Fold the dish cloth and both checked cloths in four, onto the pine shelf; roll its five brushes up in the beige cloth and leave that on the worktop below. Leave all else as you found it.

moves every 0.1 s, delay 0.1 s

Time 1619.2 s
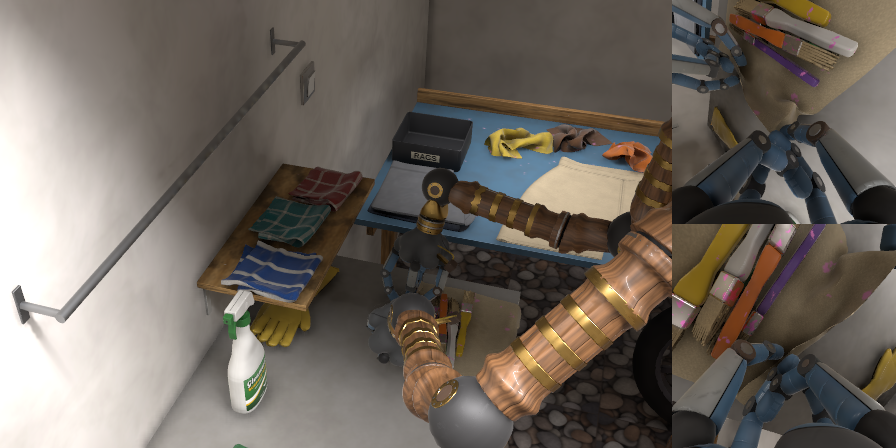C536 R540821613478594475407488536025t500488677i475500613m500533679r515500652e648754582 L527812569492581559585537461000t500505675i475500613m499488679r515500652e544713432

Rt500500499
hold
hold
hold
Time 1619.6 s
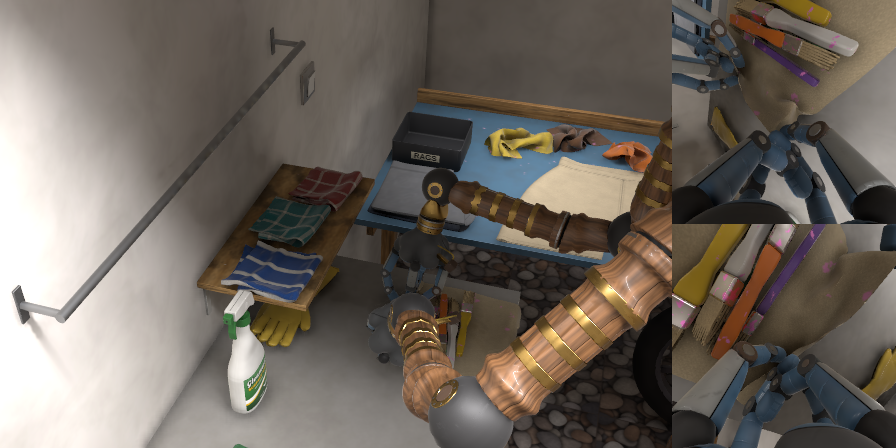C536 R540821613478594475407488536023t500490675i475500613m500533679r515500652e648754582 L527812569492581559585537461000t500505675i475500613m499488679r515500652e544713432

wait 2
R500500500
R498501501
R498501501
R497500501
R497500502
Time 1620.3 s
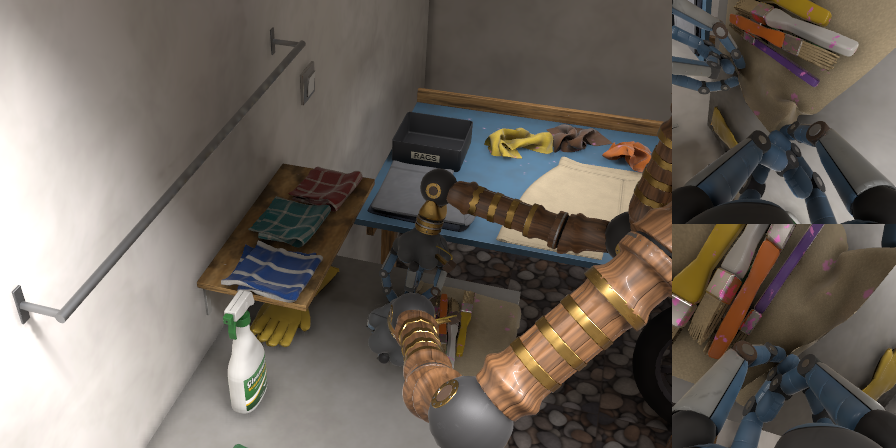C536 R539822613478594475407488536023t500490675i475500613m500533679r515500652e647754581 L527812569492581559585537461000t500505675i475500613m499488679r515500652e544713432

R498500502
R499500502
R500500502
R501499503
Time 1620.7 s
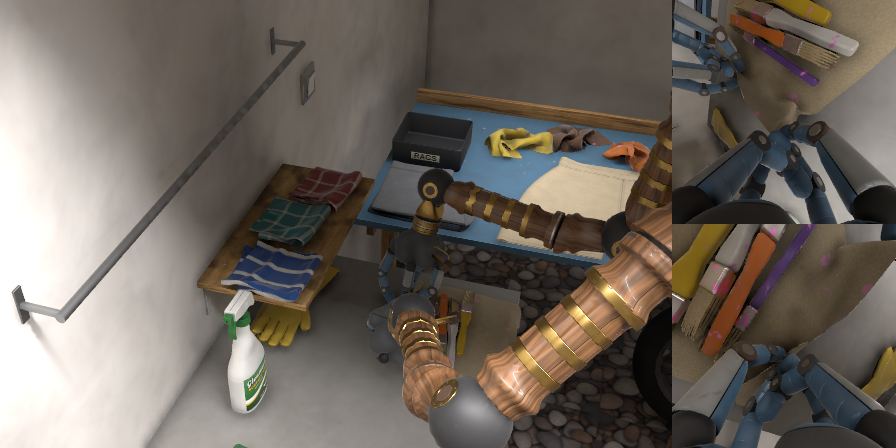C536 R537822614478594475407488536023t500490675i475500613m500533679r515500652e645754581 L527812569492581559585537461000t500505675i475500613m499488679r515500652e544713432

R502499505
R502499506
R503499507
R503499507
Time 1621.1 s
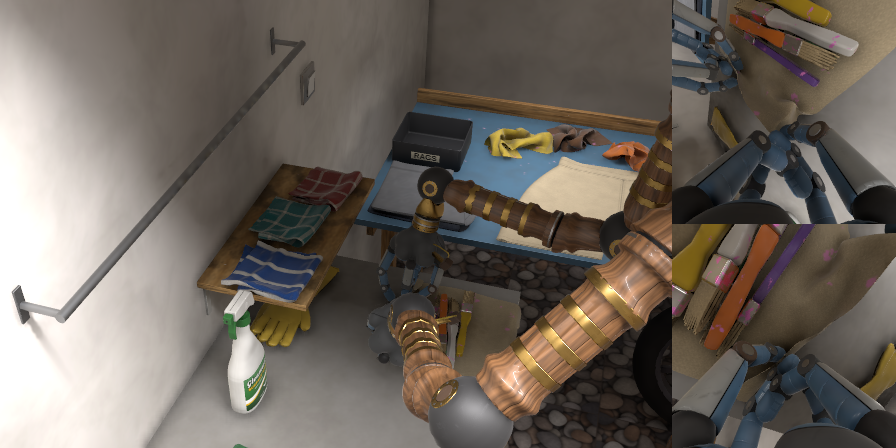C536 R538822616478594475407487536023t500490675i475500613m500533679r515500652e644754581 L527812569492581559585537461000t500505675i475500613m499488679r515500652e544713432

R503500506
R503499506
R503499506501499500500
R503499505502499501500
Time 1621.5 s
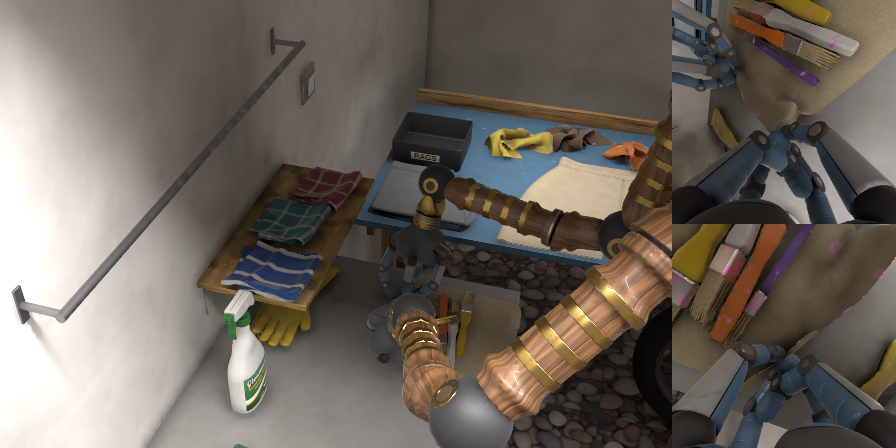C536 R539822619478594475407487536023t500490675i475500613m500533679r515500652e644754582 L527812569492581559585537461000t500505675i475500613m499488679r515500652e544713432

R503499505502499501500
R503499505
R502499504501499500500
R502499504501499500500
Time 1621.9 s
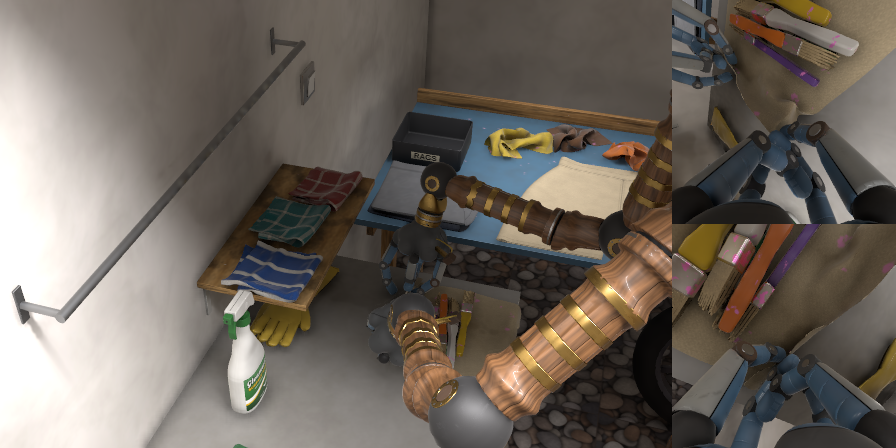C536 R539822621477595477407486534023t500490675i475500613m500533679r515500652e644754582 L527812569492581559585537461000t500505675i475500613m499488679r515500652e544713432

R502499504501499501500
R503499503501499501500
R503499503
R502500503501499500500
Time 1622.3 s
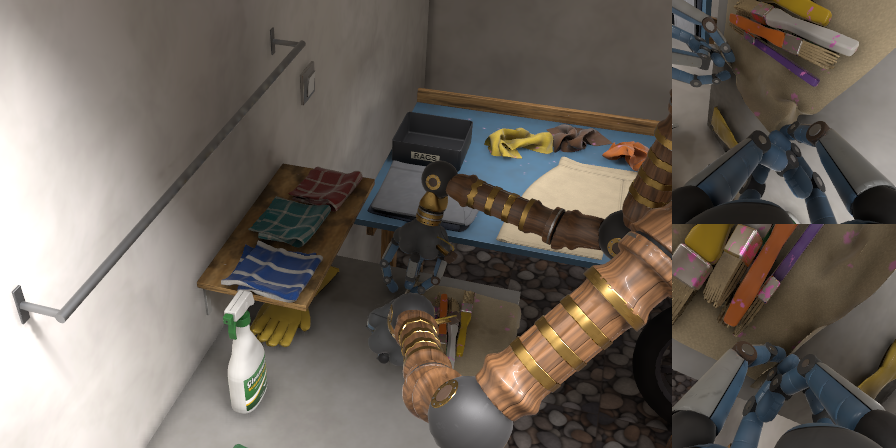C536 R540822623477595478407485532023t500490675i475500613m500533679r515500652e645754582 L527812569492581559585537461000t500505675i475500613m499488679r515500652e544713432

R502500502
hold
R501499501
hold
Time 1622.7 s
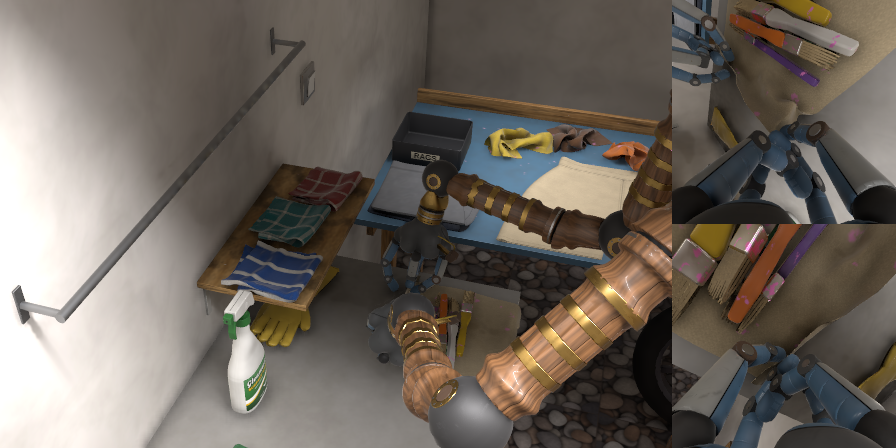C536 R540822624477595478406485531023t500490675i475500613m500533679r515500652e644754582 L527812569492581559585537461000t500505675i475500613m499488679r515500652e544713432

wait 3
R501499501
R502499503501500500500
R502499504
R502499505501499500500
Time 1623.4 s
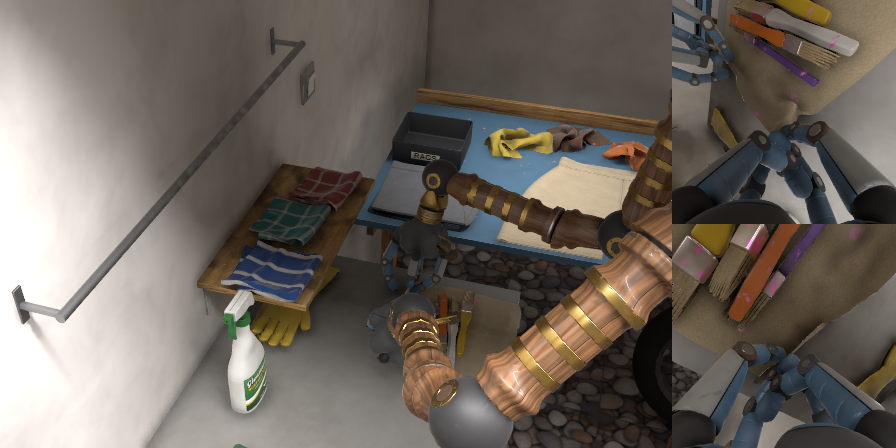C536 R540822625477595479406485531023t500490675i475500613m500533679r515500652e644754582 L527812569492581559585537461000t500505675i475500613m499488679r515500652e544713432

R502499506
R502499506501499500500
R503499506502499501500
R503499506502499501500
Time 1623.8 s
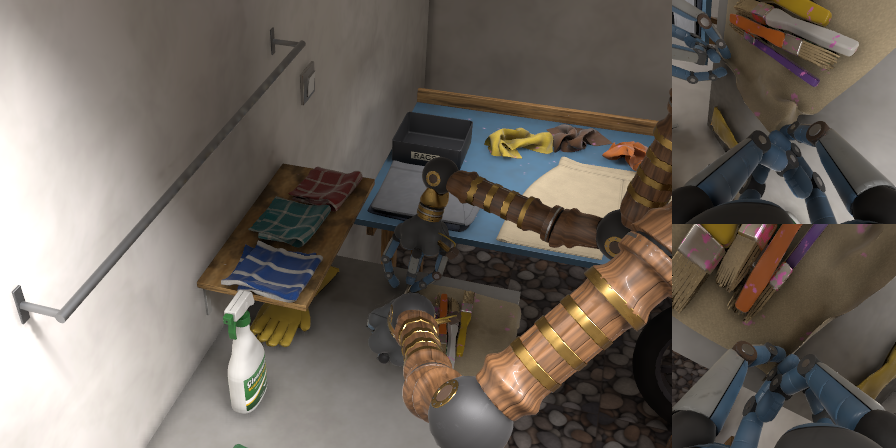C536 R541822628478595480406484529023t500490675i475500613m500533679r515500652e643754583 L527812569492581559585537461000t500505675i475500613m499488679r515500652e544713432

R503499506502498501500
R502499505
R502500504501499501500
R502499503
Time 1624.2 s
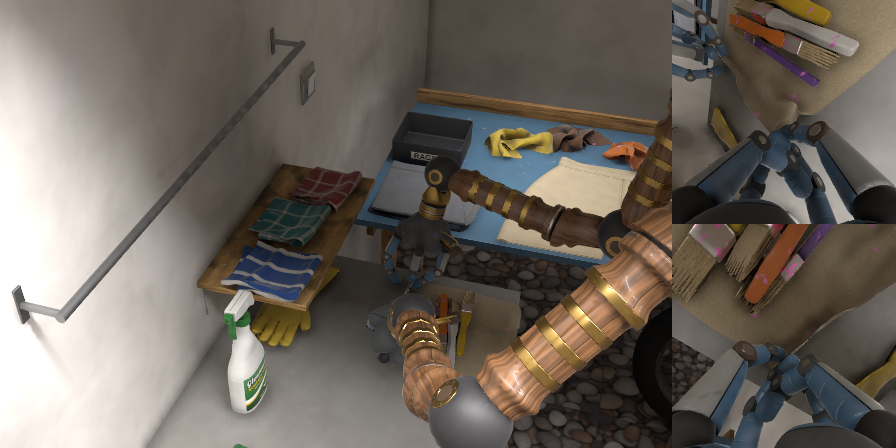C536 R542822630477596482405482527023t500490675i475500613m500533679r515500652e644754583 L527812569492581559585537461000t500505675i475500613m499488679r515500652e544713432

hold
hold
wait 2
Rt500507499m500494501
hold
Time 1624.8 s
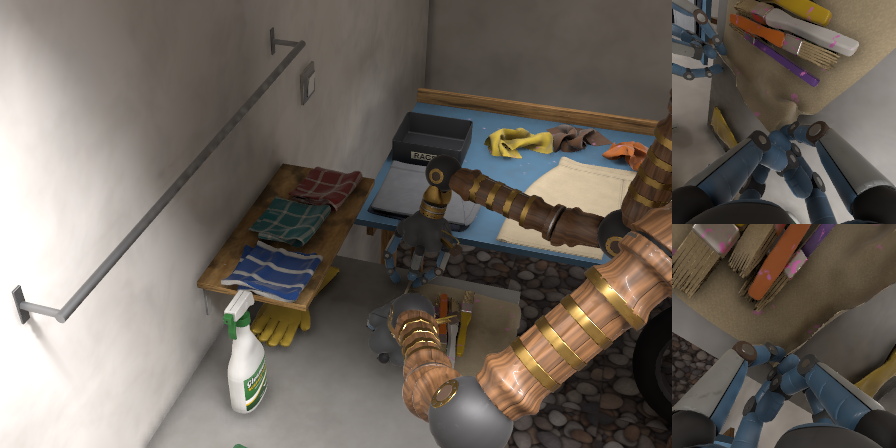C536 R542822631476596482405482526023t500490675i475500613m500533679r515500652e644754583 L527812569492581559585537461000t500505675i475500613m499488679r515500652e544713432

Rm500494500
Rt500501500m500494500
Rm500494500
Rm500494500
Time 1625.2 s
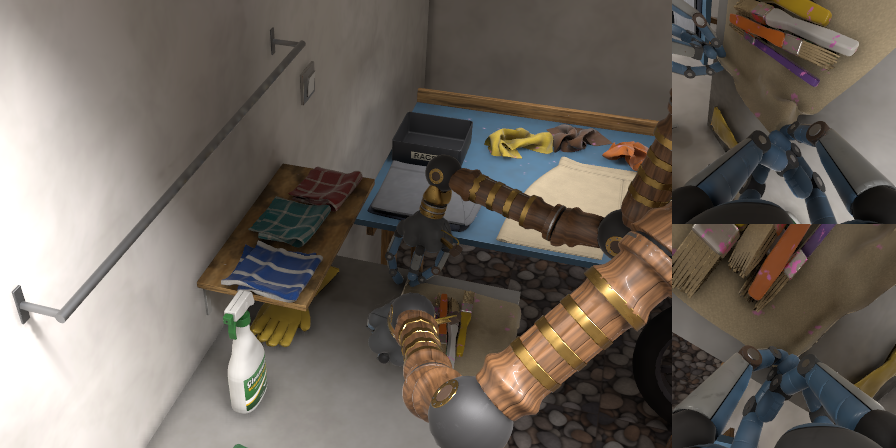C536 R542822631476596482405482526010t500497674i475500613m500526680r515500652e644754583 L527812569492581559585537461000t500505675i475500613m499488679r515500652e544713432

Rm500494500
Rt500501500m500494500
Rm500493499
Rm500492497
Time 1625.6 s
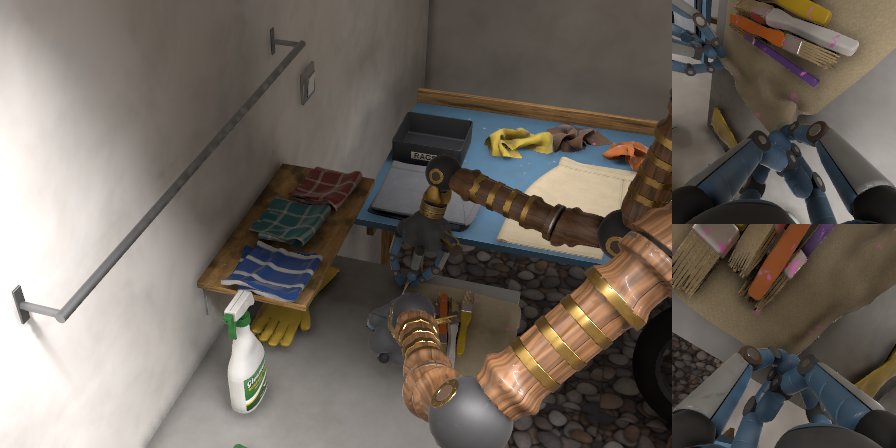C536 R542822631476596482405482526004t500496674i475500613m500520680r515500652e644754583 L527812569492581559585537461000t500505675i475500613m499488679r515500652e544713432

Rm500490496
Rm500490496
hold
Rm500490495
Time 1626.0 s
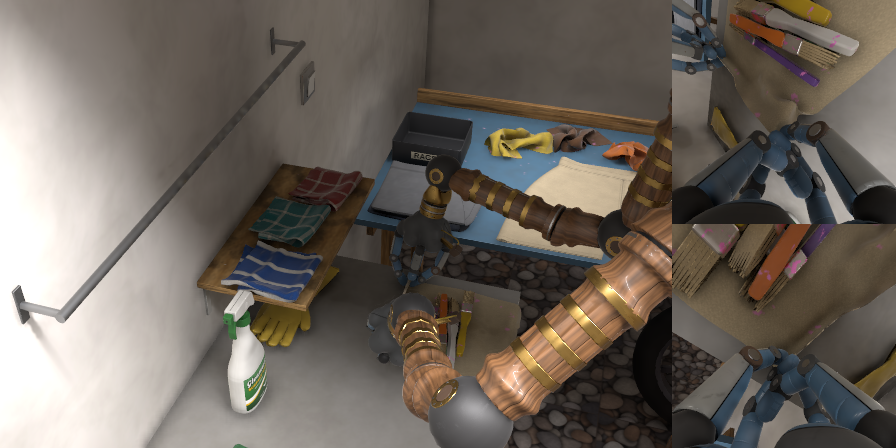C536 R542822631476596482405482526000t500496675i475500613m500514679r515500652e644754583 L527812569492581559585537461000t500505675i475500613m499488679r515500652e544713432

Rt500501499m500490495
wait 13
R503498500 L502499500499500500500
R504497499
R504496499501500501500 L502499499499499500500
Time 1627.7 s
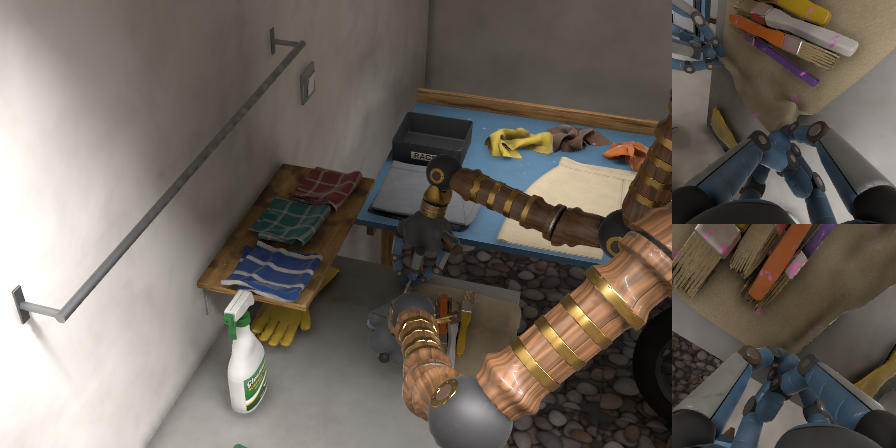C536 R542821631476596482405482526000t500495675i475500613m500512679r515500652e644754583 L527812569492581558585536461000t500505675i475500613m499488679r515500652e544713433

R504495499 L502499499498499500500
R505495499 L502499499498499501500
R505495499 L501499500498499501500
R505495499500500501500 L502499500498499500500
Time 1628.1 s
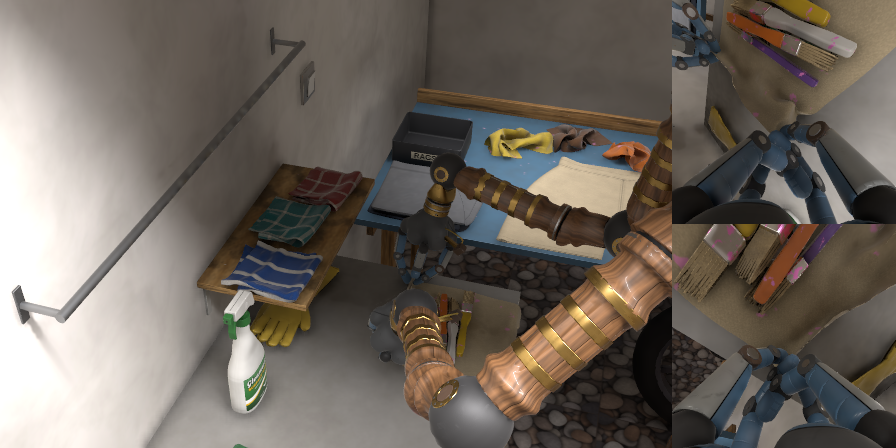C536 R544820631476596483405481526000t500495675i475500613m500512679r515500652e647754583 L528812568491582556585536461000t500505675i475500613m499488679r515500652e544714433

R505494498 L502498499498499500500
R506495498 L502498499498498501500
R506494499500500501500 L503498499498498501500
R506494498 L504498499498499501500
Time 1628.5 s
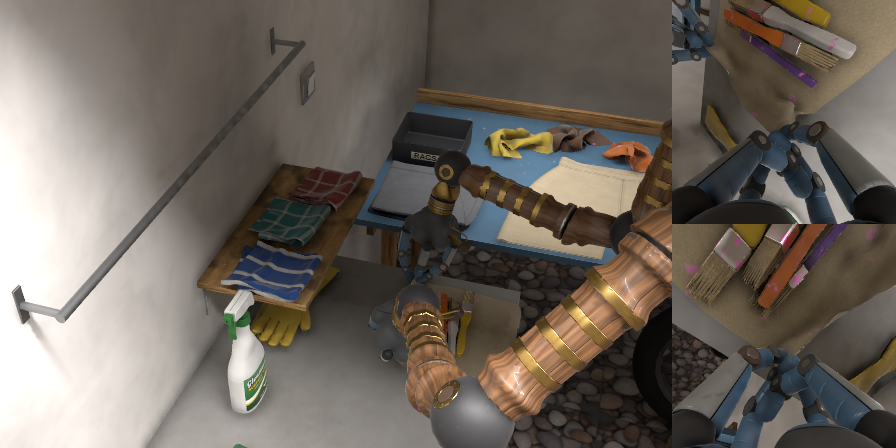C536 R546818630475595483406480526000t500495675i475500613m500512679r515500652e650755583 L528811568490584554586535462000t500505675i475500613m499488679r515500652e545715434

R506494498 L503498499498499501500
R506494498500500501500 L503498499497499500500
R506494498 L504497499497498500500
R506494498500500502500 L505497499498498501500
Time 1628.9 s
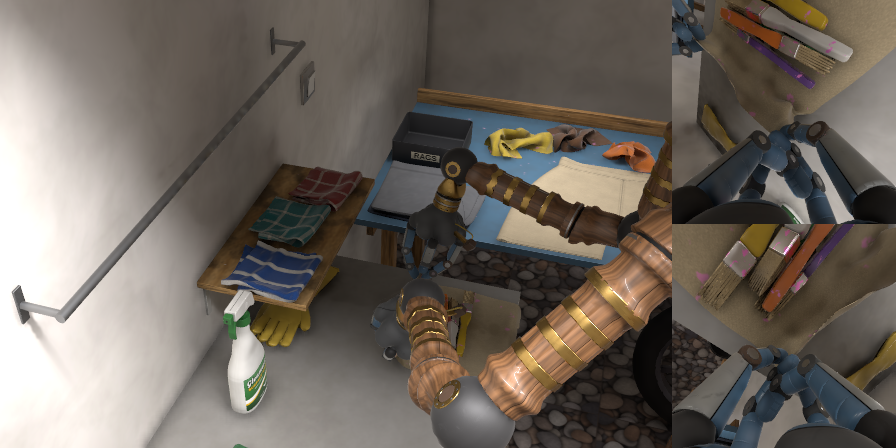C536 R548815629473595484406478526000t500495675i475500613m500512679r515500652e654755584 L529811568488586550586534462000t500505675i475500613m499488679r515500652e545715434

R506494498 L505496499498498501500
R507494498500501501500 L506495498497498500500
R506494498500501502500 L506494498497498500500
R506495498 L506494498497498501500
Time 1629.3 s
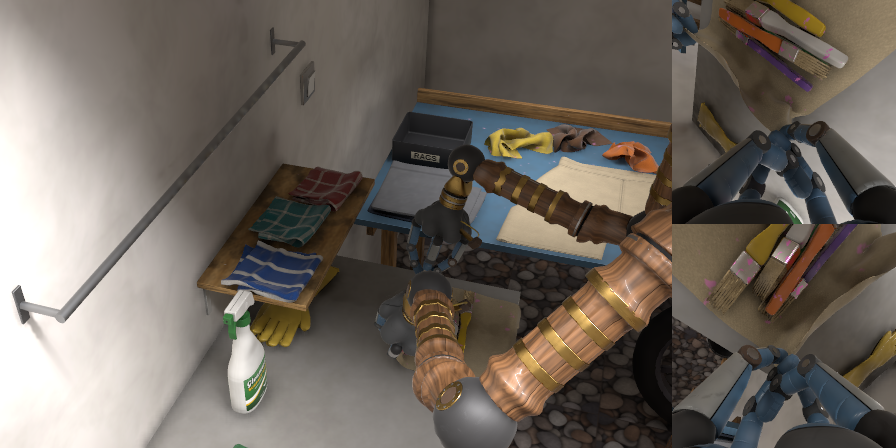C536 R550812629471594484407476527000t500495675i475500613m500512679r515500652e658755584 L531809567486588546587533464000t500505675i475500613m499488679r515500652e546716435

R506494498500500501500 L506493499497498501500
R506494498500500502500 L507492498497498500500
R507494498501500502500 L507493497497498500500
R508494497501501502500 L508493498497497501500
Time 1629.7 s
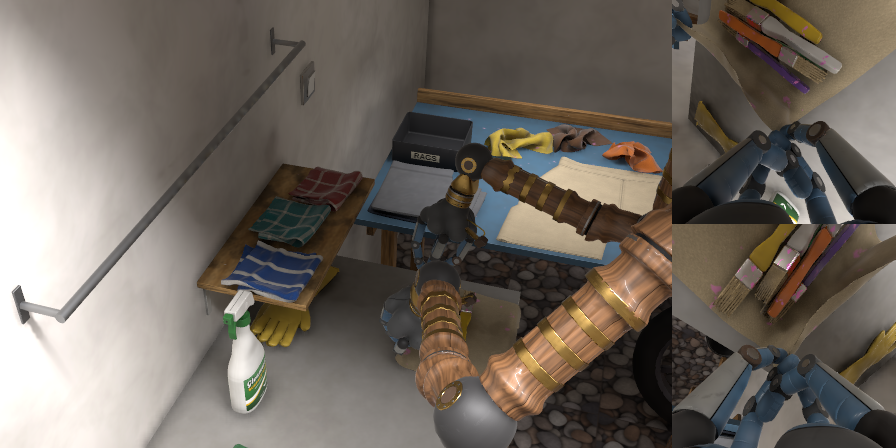C536 R553810628469594485407474527000t500494676i475500613m500511679r515500652e663755585 L533806566484589542588532465000t500505675i475500613m499488679r515500652e546717436

R508494497e512499505 L508493498497498501500
R508494498500500502500 L509492497498499501500
R507493497500500502500 L508492497500499501500
R509492497500500502500 L509492497
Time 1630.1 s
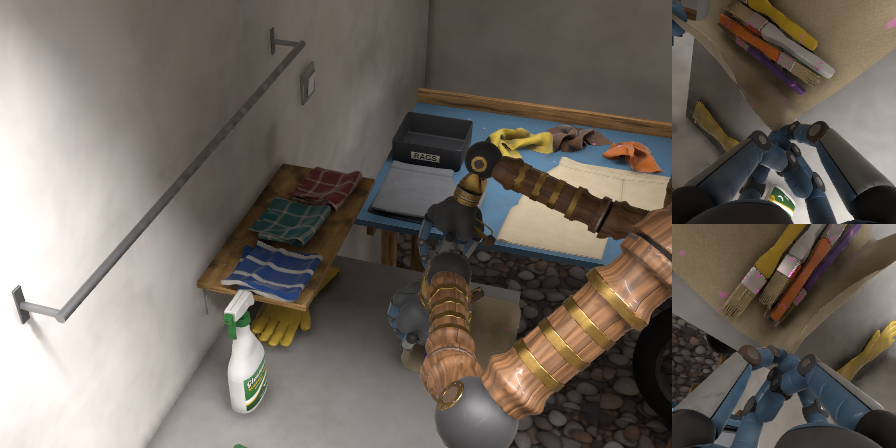C536 R555808627467593486408471527000t500494676i475500613m500511679r515500652e670755587 L536804565482590539588532466000t500505675i475500613m499488679r515500652e547717436

R509492497500500503500 L509492497500500501500e499498497
R509493497 L510492497500500501500e499498498
R509494497500501502500 L510493497e501500497
R510495497501501502500 L510494496500500501500e502501496
